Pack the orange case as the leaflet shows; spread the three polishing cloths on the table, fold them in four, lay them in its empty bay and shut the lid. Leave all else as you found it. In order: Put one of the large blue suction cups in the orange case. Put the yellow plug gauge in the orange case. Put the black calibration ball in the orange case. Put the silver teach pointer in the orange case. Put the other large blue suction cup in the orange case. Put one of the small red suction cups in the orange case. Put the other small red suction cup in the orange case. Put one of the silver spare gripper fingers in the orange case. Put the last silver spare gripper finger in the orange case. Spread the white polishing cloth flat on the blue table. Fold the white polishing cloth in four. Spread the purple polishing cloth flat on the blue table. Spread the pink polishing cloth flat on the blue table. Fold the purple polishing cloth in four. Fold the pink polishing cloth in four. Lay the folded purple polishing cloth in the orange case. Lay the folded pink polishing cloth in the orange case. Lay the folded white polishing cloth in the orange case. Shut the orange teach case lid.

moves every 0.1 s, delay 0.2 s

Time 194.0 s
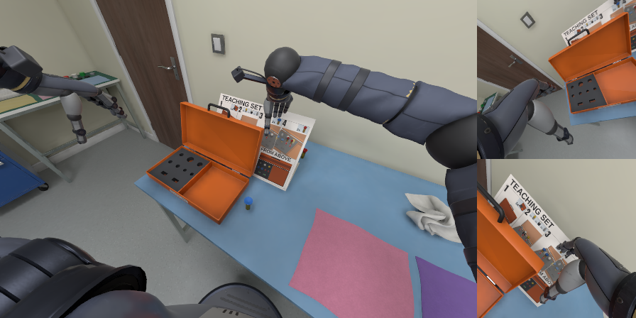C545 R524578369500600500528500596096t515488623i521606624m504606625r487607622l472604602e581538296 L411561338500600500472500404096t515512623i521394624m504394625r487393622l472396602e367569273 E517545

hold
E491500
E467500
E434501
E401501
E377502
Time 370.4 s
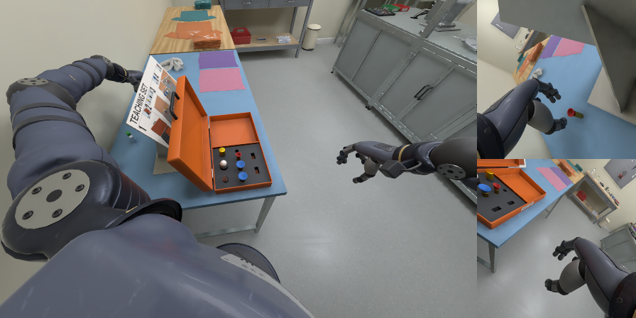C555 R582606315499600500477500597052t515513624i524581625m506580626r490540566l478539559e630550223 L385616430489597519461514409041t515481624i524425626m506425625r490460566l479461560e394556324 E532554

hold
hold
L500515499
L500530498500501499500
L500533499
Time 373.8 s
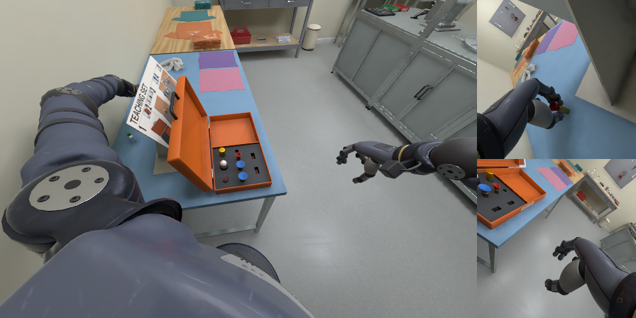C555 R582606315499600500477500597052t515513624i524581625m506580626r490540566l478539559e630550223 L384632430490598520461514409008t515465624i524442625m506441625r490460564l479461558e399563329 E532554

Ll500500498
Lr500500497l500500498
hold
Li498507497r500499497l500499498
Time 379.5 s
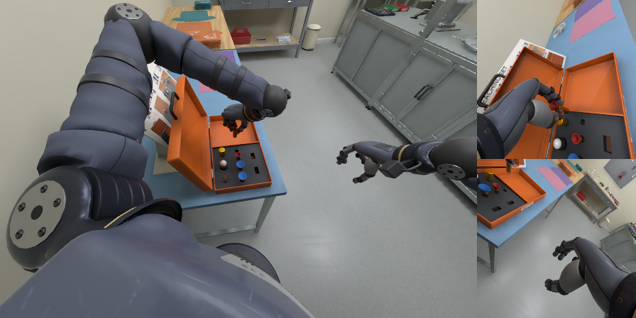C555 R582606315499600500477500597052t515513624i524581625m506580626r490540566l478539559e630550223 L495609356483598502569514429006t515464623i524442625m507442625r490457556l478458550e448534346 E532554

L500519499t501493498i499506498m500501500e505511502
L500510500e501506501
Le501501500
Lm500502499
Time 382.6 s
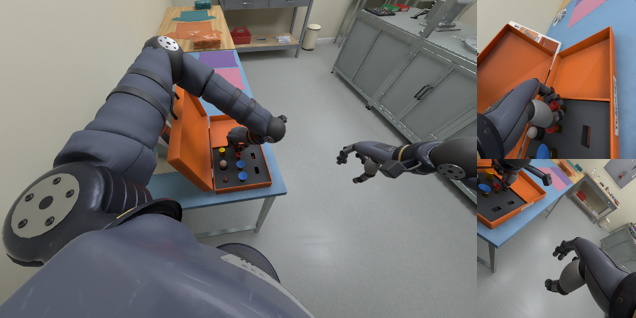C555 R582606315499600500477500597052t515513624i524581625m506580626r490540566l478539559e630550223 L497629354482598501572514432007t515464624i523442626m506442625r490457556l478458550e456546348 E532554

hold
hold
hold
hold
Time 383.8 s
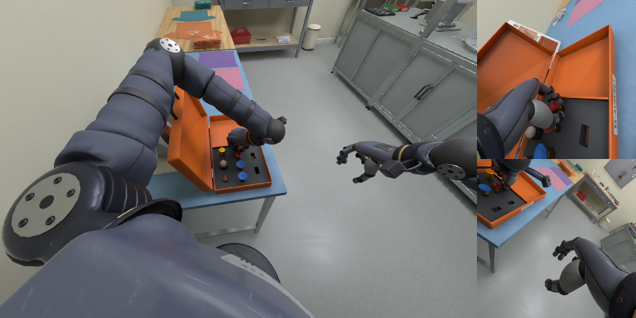C555 R582606315499600500477500597052t515513624i524581625m506580626r490540566l478539559e630550223 L497630354482598501572514432015t515468624i524438626m506438625r490457556l478458550e456546348 E532554

Lr500503505l501502504
Lr500503504l500501504
Lt500501501r500502503l501501504
Lr500500502
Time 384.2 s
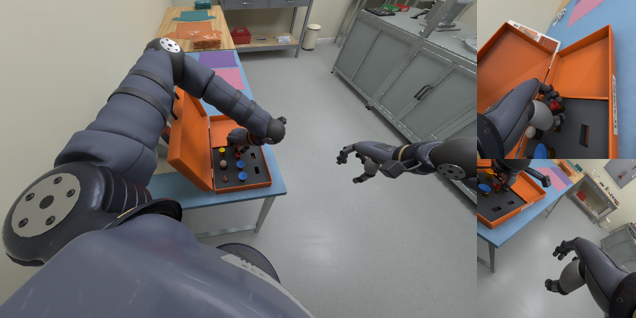C555 R582606315499600500477500597052t515513624i524581625m506580626r490540566l478539559e630550223 L497630354482598501572514432024t515472624i524433626m507433625r490459562l478461555e456546348 E532554

Lr500500502
Ll500500501
Lr500500501
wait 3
L500493500t500502500i500498500m500498500
L500486500
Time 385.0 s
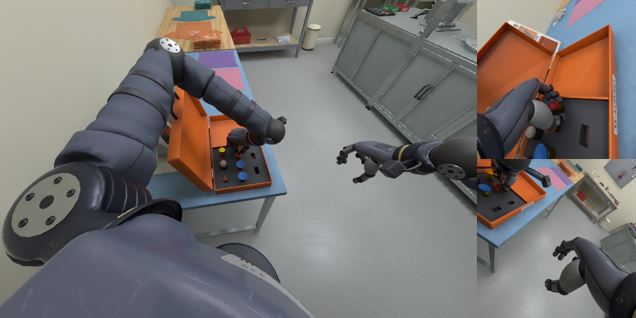C555 R582606315499600500477500597052t515513624i524581625m506580626r490540566l478539559e630550223 L497630354482598501572514432025t515473625i524433626m507433625r490460565l479461559e456546348 E532554

L500476500
L499467501e492479497
L497459507
L495455515499501499500t500502500i500499500m500498500
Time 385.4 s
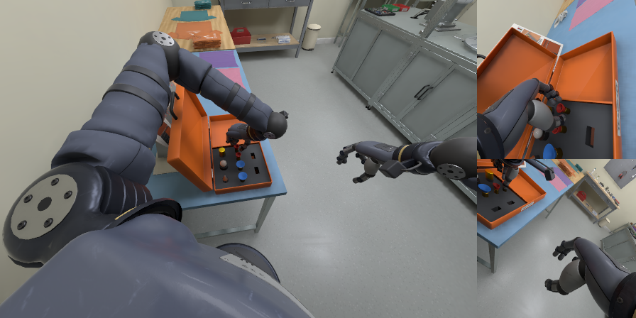C555 R582606315499600500477500597052t515513624i524581625m506580626r490540566l478539559e630550223 L497623354482598501572514432029t515475625i524431626m507431625r490460566l479461559e455543348 E532554

L492456523498502499500
L489459529497502499500t500503500i500498500m500498500
L488461532497502499500t500503500i500497500m500497500e478482492
L488462533498502499500
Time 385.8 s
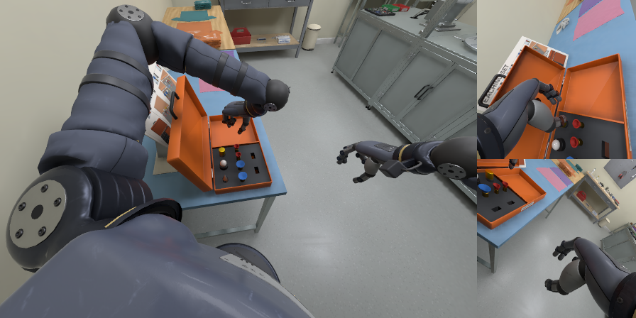C555 R582606315499600500477500597052t515513624i524581625m506580626r490540566l478539559e630550223 L494604362483599499571512431032t515477625i524430626m507430625r490460566l479461559e447533346 E532554

L489462532498502499500t500504500i500496500m500496500
L488462532498502499500t500502500m500498500
L488462533498502499500t500504500i500496500m500496500
L488462533498502499500m500498500e494487494
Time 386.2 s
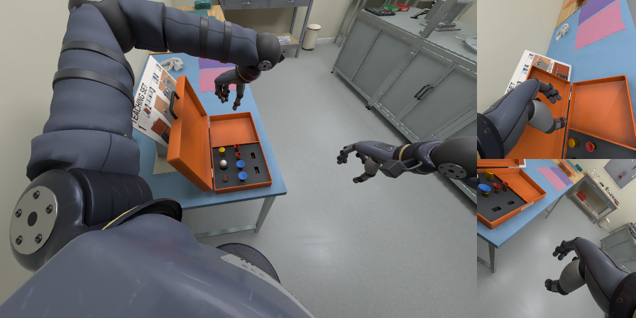C555 R582606315499600500477500597052t515513624i524581625m506580626r490540566l478539559e630550223 L489587375485599496569507428039t515480625i524426626m507426625r490460566l479461559e438527343 E532554

L488461533498502499500t500505500i500496500m500495500
L488461532498502499500t501502500i500498500m500498500
L487463532498502499500t501505500i500495500m500495500
L483464530498502499500t500503500i500497500m500498500
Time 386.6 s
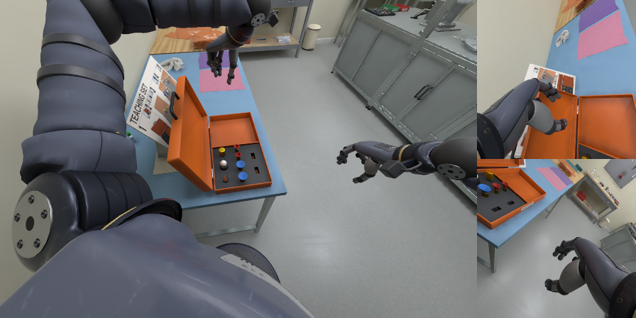C555 R582606315499600500477500597052t515513624i524581625m506580626r490540566l478539559e630550223 L484571389486599492567503426047t514484625i524422626m507422625r490460566l479461559e434522340 E532554

L471472520500502498500t500504500i500496500m500496500
L459481508502502497500e466498489
L451490497503502497500
L448496491503502497500
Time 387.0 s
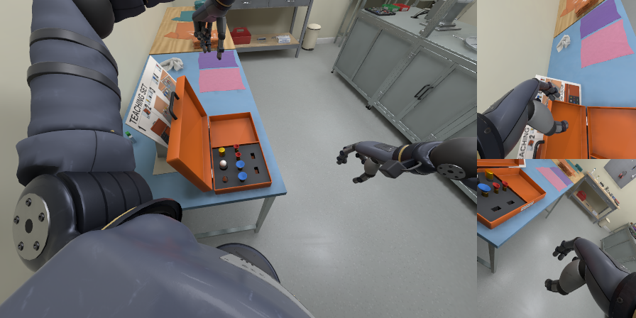C555 R581606315499600500477500597052t515513624i524581625m506580626r490540566l478539559e630550223 L474558400489599490565500424055t515488625i524418626m507418625r490460566l479461559e432520338 E532554

L449500488503502497500
L450501488503502497500
L450500488503502497500
L449500488503501497500
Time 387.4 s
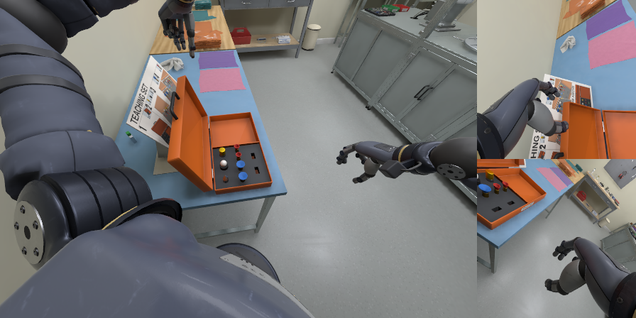C555 R582606315499600500477500597052t515513624i524581625m506580626r490540566l478539559e630550223 L453556396493600495563501422057t515489625i524417626m507417625r490460566l479461559e412524331 E532554

L449500488503501496500
L449500489503502496500
L449500489503502497500
L450500488503502497500
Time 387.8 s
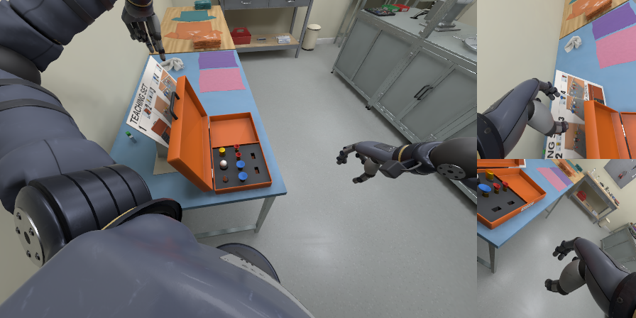C555 R582606315499600500477500597052t515513624i524581625m506580626r490540566l478539559e630550223 L431556391499600500561501421057t515489625i524417626m507417625r490460566l479461559e394537322 E532554

L450500488503501497500
L449500488503501497500
L449501489503502497500
L449501489503502497500
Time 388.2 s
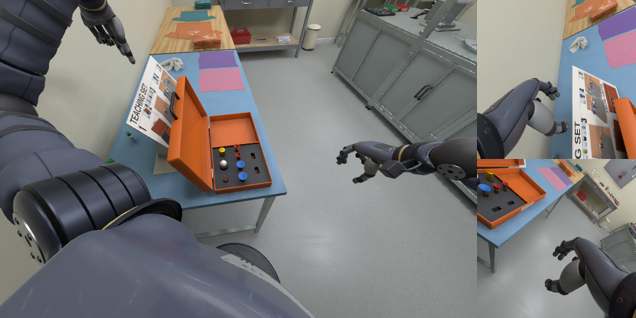C555 R582606315499600500477500597052t515513624i524581625m506580626r490540566l478539559e630550223 L410556386504600505559502419057t515489625i524417626m507417625r490460566l479461559e384553312 E532554

L449500488503501497500e492521481
L450501488503501497500
L452507488503500497500
L457515489503499498500
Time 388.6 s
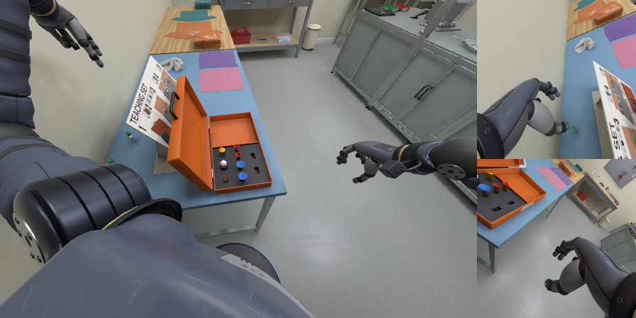C555 R582606315499600500477500597052t515513624i524581625m506580626r490540566l478539559e630550223 L388556382509599509557502418057t515489625i524417626m507417625r490460566l479461559e380565303 E532554

L473531491502497499500
L489544493501495499500
L500550495501494500500e501530476
L499500499500500500500
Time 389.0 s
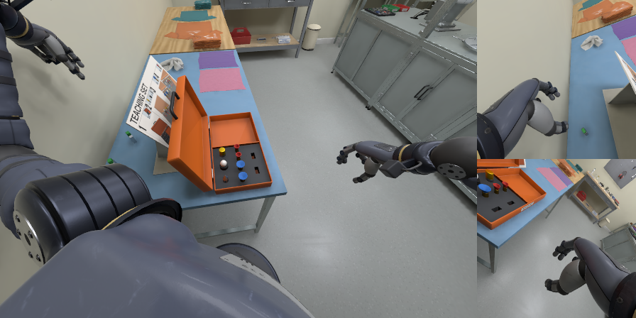C555 R582606315499600500477500597052t515513624i524581625m506580626r490540566l478539559e630550223 L374565378512598513559503419057t515489625i524417626m507417625r490460566l479461559e378574295 E532554

hold
hold
hold
hold
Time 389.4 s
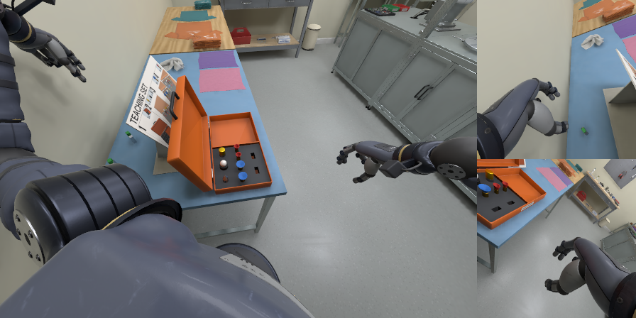C555 R582606315499600500477500597052t515513624i524581625m506580626r490540566l478539559e630550223 L373565377512598513559503419057t515489625i524417626m507417625r490460566l479461559e378575294 E532554

L504495502
L509490504499501501500
L515484507497503501500
R500500500 L521479510497504502500
L529475514497504502500
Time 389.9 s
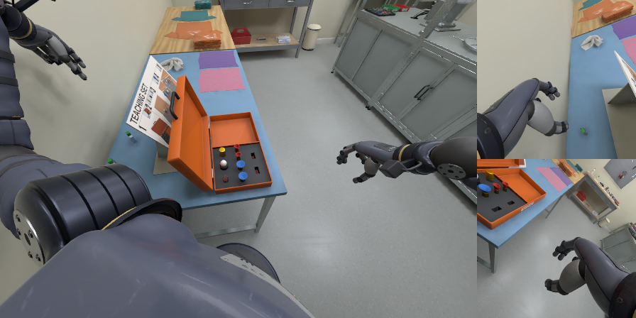C555 R582606315499600500477500597052t515513624i524581625m506580626r490540566l478539559e630550223 L375563378512599512558503419057t515489625i524417626m507417625r490460566l479461559e378573296 E532554

L535476517497505502500
L538482521498506501500
L540490524499506500500
L540496525500506499500
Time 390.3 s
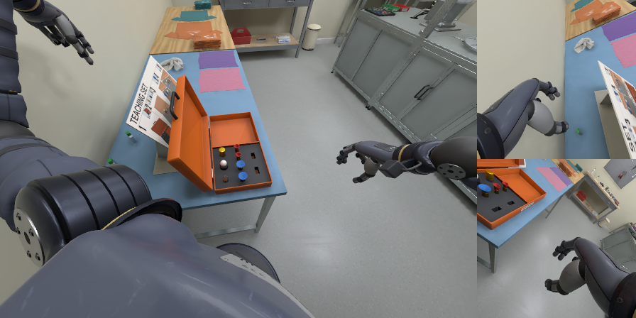C555 R582606315499600500477500597052t515513624i524581625m506580626r490540566l478539559e630550223 L387554384510599507553501415057t515489625i524417626m507417625r490460566l479461559e380562304 E532554

L541499525500506499500
L541500525501506499500
L541499525501505499500
L540500525501505499500
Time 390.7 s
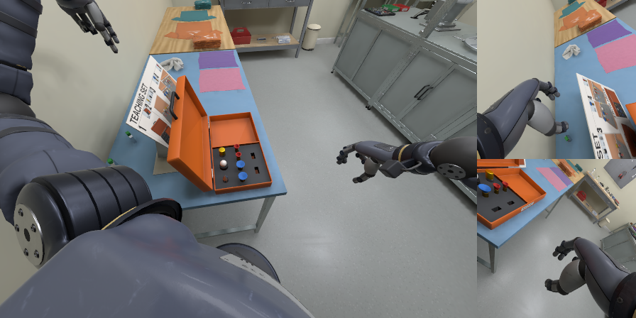C555 R582606315500600500477500597052t515513624i524581625m506580626r490540566l478539559e630550223 L404551394510599505545499411057t515489625i524417626m507417625r490460566l479461559e384552311 E532554

L541500526501506499500e516479516
L541500526501506499500
L539498525501505499500
L536500522500505499500
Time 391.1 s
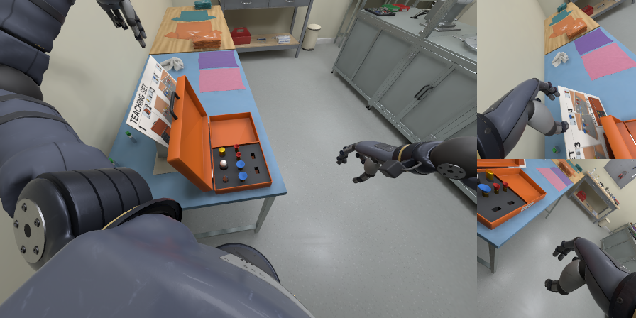C555 R582606315500600500477500597052t515513624i524581625m506580626r490540566l478539559e630550223 L421552405512599504537500407057t515489625i524417626m507417625r490460566l479461559e390544319 E532554

L530500519501504500500
L522500514501503500500
L515499509501502499500
L508499505
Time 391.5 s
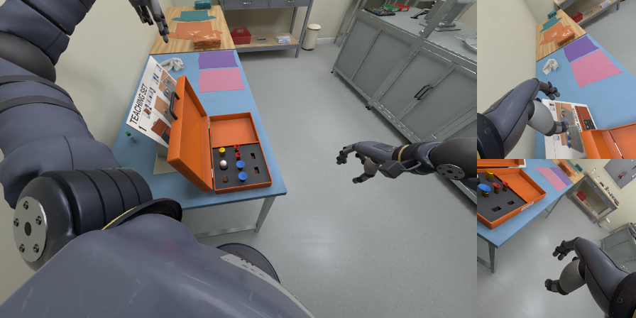C555 R582606315499600500477500597052t515513624i524581625m506580626r490540566l478539559e630550223 L436552415513599504531500405057t515489625i524417626m507417625r490460566l479461559e399537327 E532554

hold
hold
hold
R500498500 L500498499
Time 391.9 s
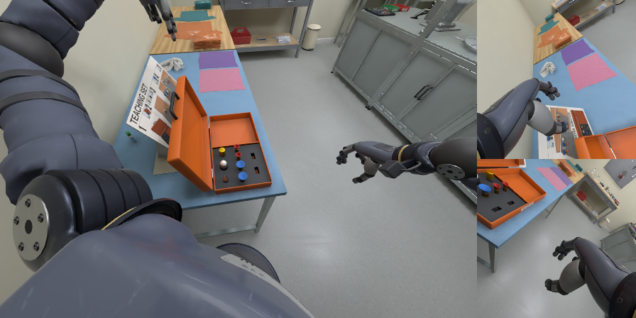C555 R582606315499600500477500597052t515513624i524581625m506580626r490540566l478539559e630550223 L441551418513599504529500404057t515489625i524417626m507417625r490460566l479461559e402535329 E532554

R500492500e500492500 L500492499e500490499
R500483500e500485500 L500483500e500482499
R500476499e500479500 L500475500e501477500
R500474499e500477499 L500474499e502477501
R500478500e500479500 L500478499e501480500
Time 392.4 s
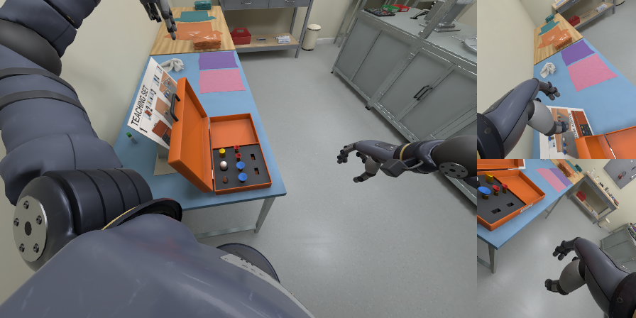C555 R582605315499600500477500597052t515513624i524581625m506580626r490540566l478539559e630550223 L441550418514599504529500404057t515489625i524417626m507417625r490460566l479461559e402534328 E532554

R500482500e500482500 L500482500e500482500
R500483500e500483500 L500483500e499482500
R500480500e500480500 L500480500e500480500
R500481500e500480500 L500481500e500481500
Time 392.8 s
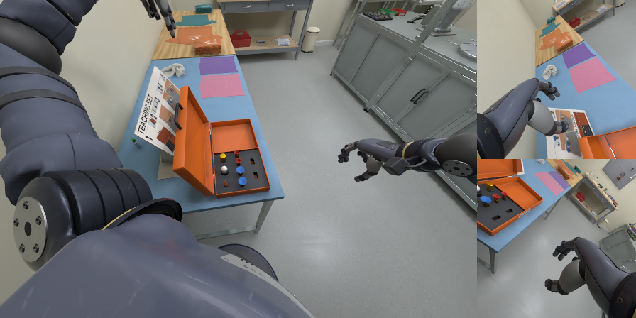C555 R582604315499600500477500597052t515513624i524581625m506580626r490540566l478539559e630549223 L441549418514599504529500404057t515489625i524417626m507417625r490460566l479461559e403534329 E532554

R500484500e500482500 L500484500e499482500
R500491500e500487500 L500491500e498487499
hold
hold
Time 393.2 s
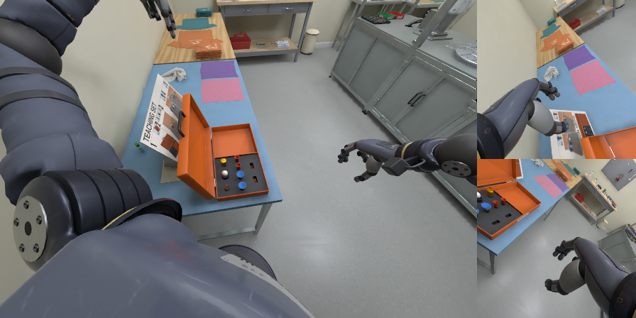C555 R582605315499600500477500597052t515513624i524581625m506580626r490540566l478539559e630549223 L441550418514599504529500404057t515489625i524417626m507417625r490460566l479461559e402534329 E532554

hold
hold
hold
B500500497
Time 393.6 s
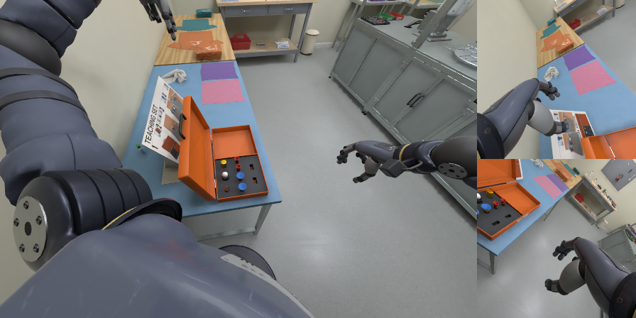C555 R582606315499600500477500597052t515513624i524581625m506580626r490540566l478539559e630550223 L441551418514599504529500404057t515489625i524417626m507417625r490460566l479461559e402534328 E532554

B500500489
B500500478
R501500499 L502499500 B500500467
B500500458
R502500499 L503499499 B500500449
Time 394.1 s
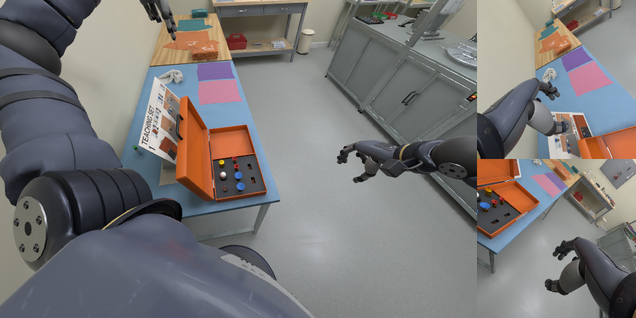C555 R582605315500600500477500597052t515513624i524581625m506580626r490540566l478539559e631549223 L441551418514599504529500404057t515489625i524417626m507417625r490460566l479461559e403534328 E532554

B500500441
R501500499 B500500433
L501500500500501500500 B500500428
B500500424
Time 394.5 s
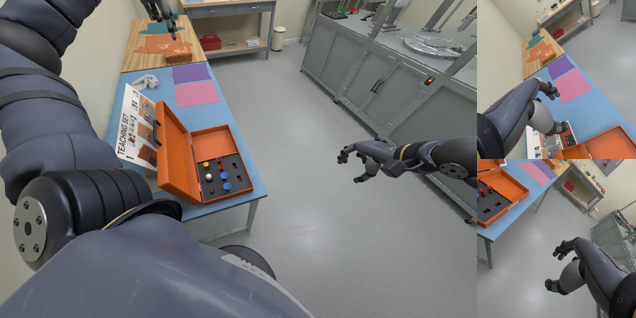C555 R582606314500600500477500597052t515513624i524581625m506580626r490540566l478539559e630549223 L441551418514599504529500404057t515489625i524417626m507417625r490460566l479461559e402534328 E532554

B500500421
L501499499 B500500418
B500500418
B500500420
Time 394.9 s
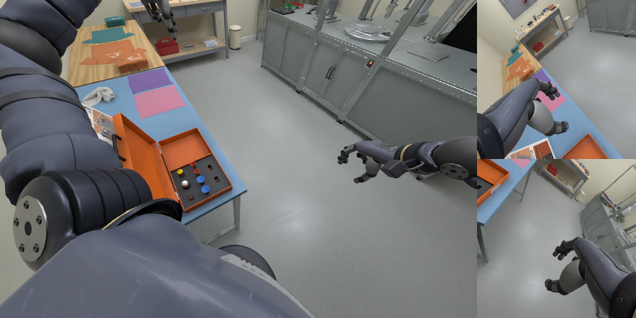C555 R582606314499600500477500597052t515513624i524581625m506580626r490540566l478539559e630550222 L441551418514599504528500404057t515489625i524417626m507417625r490460566l479461559e402534328 E532554

B500500423
B500500427
B500500433
B500500440
